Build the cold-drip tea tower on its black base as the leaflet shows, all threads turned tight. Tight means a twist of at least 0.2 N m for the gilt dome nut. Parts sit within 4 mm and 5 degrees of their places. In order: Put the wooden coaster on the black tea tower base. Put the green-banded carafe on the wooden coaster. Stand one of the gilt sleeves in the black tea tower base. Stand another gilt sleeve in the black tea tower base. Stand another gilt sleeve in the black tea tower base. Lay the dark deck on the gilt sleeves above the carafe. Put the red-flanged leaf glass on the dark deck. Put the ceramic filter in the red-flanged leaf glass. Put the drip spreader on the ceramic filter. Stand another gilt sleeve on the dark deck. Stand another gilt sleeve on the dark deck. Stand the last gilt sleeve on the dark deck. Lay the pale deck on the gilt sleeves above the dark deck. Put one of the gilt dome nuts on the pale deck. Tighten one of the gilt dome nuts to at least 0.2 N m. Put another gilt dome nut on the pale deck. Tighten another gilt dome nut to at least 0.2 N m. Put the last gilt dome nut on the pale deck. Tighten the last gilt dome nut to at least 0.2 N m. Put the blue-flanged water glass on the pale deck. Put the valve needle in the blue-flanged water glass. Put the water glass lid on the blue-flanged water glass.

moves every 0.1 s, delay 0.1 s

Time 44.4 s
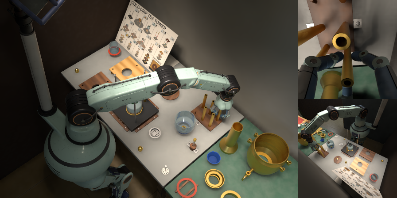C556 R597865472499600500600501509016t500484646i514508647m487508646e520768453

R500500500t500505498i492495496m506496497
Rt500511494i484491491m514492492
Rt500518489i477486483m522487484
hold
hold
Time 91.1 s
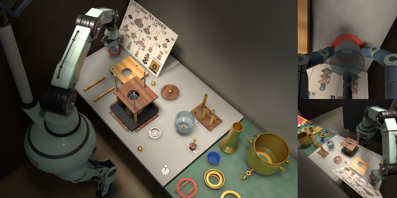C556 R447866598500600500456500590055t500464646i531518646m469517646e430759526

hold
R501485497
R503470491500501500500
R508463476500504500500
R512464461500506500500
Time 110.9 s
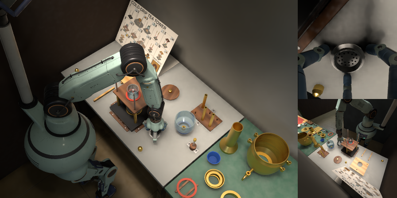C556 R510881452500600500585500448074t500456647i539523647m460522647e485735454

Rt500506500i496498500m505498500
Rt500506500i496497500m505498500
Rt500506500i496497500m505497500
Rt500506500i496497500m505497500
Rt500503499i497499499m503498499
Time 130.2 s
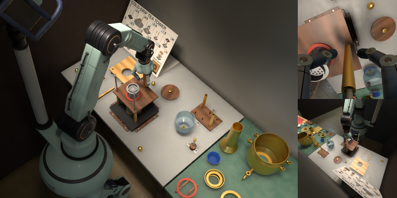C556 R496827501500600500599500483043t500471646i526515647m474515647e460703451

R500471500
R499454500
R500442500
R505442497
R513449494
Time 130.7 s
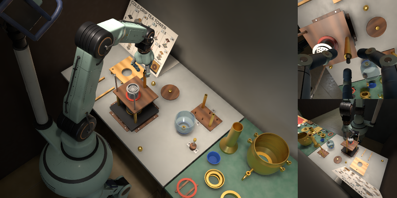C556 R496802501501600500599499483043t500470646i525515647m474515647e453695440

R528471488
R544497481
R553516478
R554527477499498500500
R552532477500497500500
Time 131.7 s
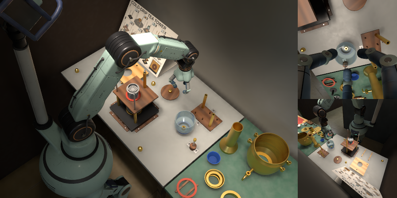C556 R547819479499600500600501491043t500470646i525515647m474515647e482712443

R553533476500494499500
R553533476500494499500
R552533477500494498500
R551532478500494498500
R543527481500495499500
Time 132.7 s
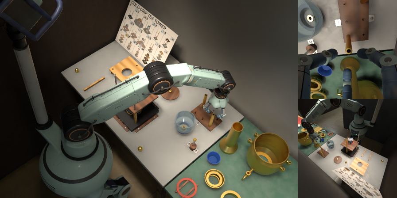C556 R585842462500600500600500506043t500470646i525515647m474515647e509743439

hold
hold
R501523501t500508501i491494500m508495500
R501546502t500511501i489493500m510494500
R501555502t500511500i489493499m511494500
R501546501t500512500i494497499m511494500
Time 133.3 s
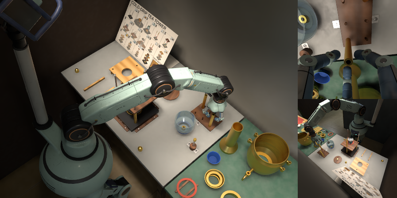C556 R585857462499600500600501506024t500480647i517509647m482510647e513753440

R499529500t500506500i494497500m505497500
Rt500505500i496498500m505497500
Rt500504497i492496496m506496496
Rt500511493i485491490m515491490
Rt500515491i480488486m520489486
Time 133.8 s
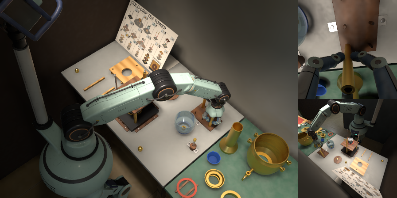C556 R585865462500600500600500506011t500487646i512507646m488506646e514758441

Rt500516491i479488486m521490486
Rt500516491i478487485m521490486
Ri478487484m521490486
R500498500t500516491
R500486500
R500472500i478486484
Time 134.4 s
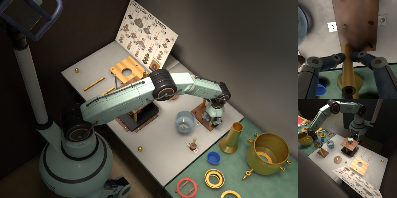C556 R585862462500600500600500506010t500487645i512507646m489505645e513756440

R497461500500499500500m522490486
R491458500
R477459500500498500500
R462461501500496501500
R453463501500495501500
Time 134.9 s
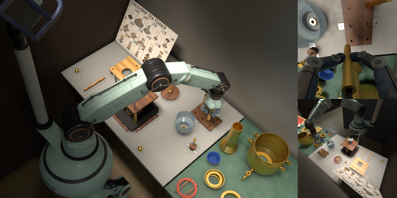C556 R576841462500600500600500510010t500487645i512507646m489505645e504734439

R449465501500494501500
R448467501499493501500
R447468501499493501500i477486484m521491487
R447468502500493501500
R447468501500493501500
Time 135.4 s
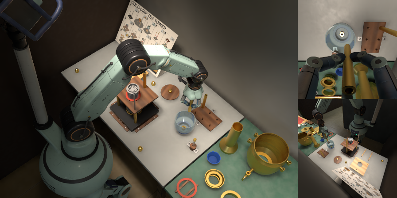C556 R547823463501600500598499522010t500487645i512507646m489505645e482708437

R446468501500493501500
R446468501499493501500
R446468501499493501500
R447468501500493502500
R446467501500492502500
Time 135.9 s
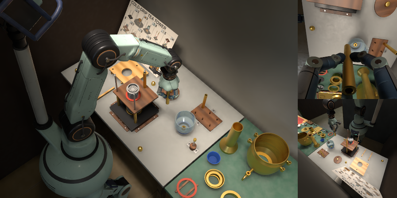C556 R518805463501600500594499535010t500487645i512507646m489505645e455692429

R447468501500491501500
R448469502500490501500
R450470501499490502500
R459476501499492502500
R470482501500494501500
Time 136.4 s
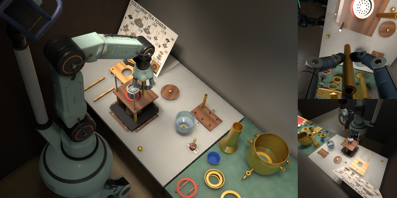C556 R491789464501600500587499550010t500487645i512507646m489505645e432687414

R484490501500496501500
Ri477485483m521492487
R500500501
hold
hold
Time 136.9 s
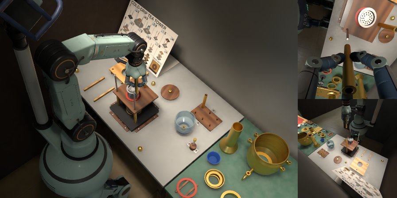C556 R487787464500600500585500553010t500487645i513506646m489506645e429686411

R498501501
R497502502
R496503502
R496503503
R496503503
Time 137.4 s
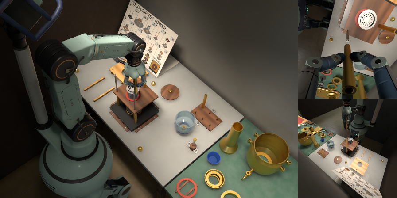C556 R485788465500600500585500553010t500487645i513506646m489506645e430686411

R496503502
R496503502
R496503502
R498504501i476486482
R500505501
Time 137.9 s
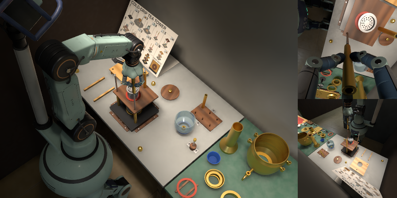C556 R483790466500600500585500553010t500487645i513506646m489506645e430686412

R500505500
R500505500
R499505501
R498504503
R499504502
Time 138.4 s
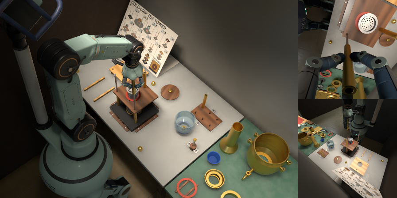C556 R483793467500600500585500553010t500487645i512506646m489506645e431687413

R500505501
R500505500
R500503500
hold
hold
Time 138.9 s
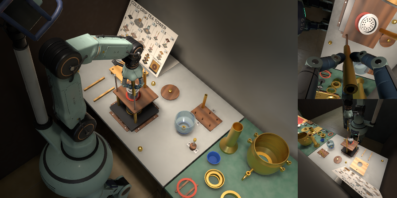C556 R483795467500600500585500553010t500487645i512506646m489506645e432687414

R501511498
R502525496
R502539497
R501550499i475485481m520492488
R500552500
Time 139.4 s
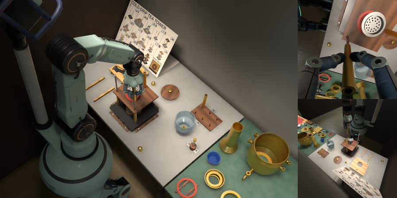C556 R484811466500600499585501553010t500487645i512506646m489506645e440688422

R500547500
R500535500
R500522500
R500510500
hold
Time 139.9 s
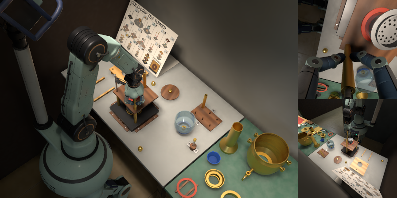C556 R484828466500600500585500553010t500487645i512506646m489506645e451692432

hold
R500500500
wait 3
Rt500510496i484491490m512495494
Rt500502499i497498499m502499499
Rt500498500i501501500m499501500
Rt500496500i503502500m497502500
Rt500492500i506504500m493504500
Rt500484500i513508500m485509500
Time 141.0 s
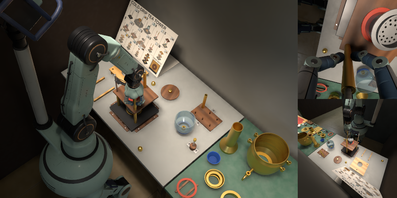C556 R484827466500600500585500553016t500484646i515508646m487507646e450692432

Rt500488500i511507500m488507500
Ri507504501m492505501
Rt500498501
hold
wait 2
R500495500
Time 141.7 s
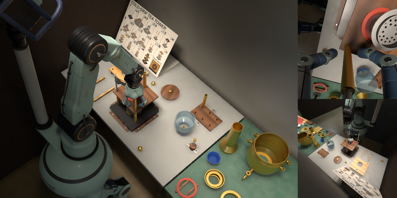C556 R484828466500600500585500553043t500470647i526514647m474515647e450692432

R500484500
R500471500
R499459500
R500451500
R500449500
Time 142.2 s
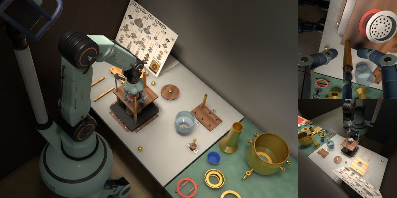C556 R484813466500600500585500553043t500470647i526514647m474515647e439688421

R500453500
R500464500
R501476500
R501490501
hold
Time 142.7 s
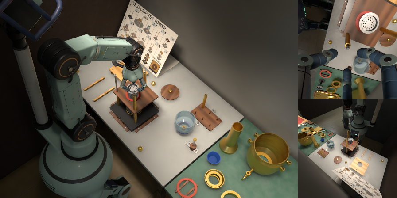C556 R484793466500600500585500553043t500470647i526514647m474515647e431687413

R500500500
hold
B501500503
B504499513
B508498530
